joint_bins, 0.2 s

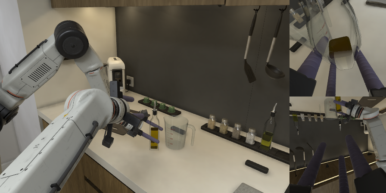R joints 103 37 96 114 80 38 -35, 568 145 361, 32 86 -40, -80 1 -61, 55. L joints 135 4 -28 119 158 -61 45, 665 434 96, 86 -2 -51, -2 -100 0, 67. Torso joints 779. Camera 614 -505 657, -1 93 -35, 100 1 0

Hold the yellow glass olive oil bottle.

136 101 116 108 102 131 134 102 128 122 137 128 126 129 127 125 128
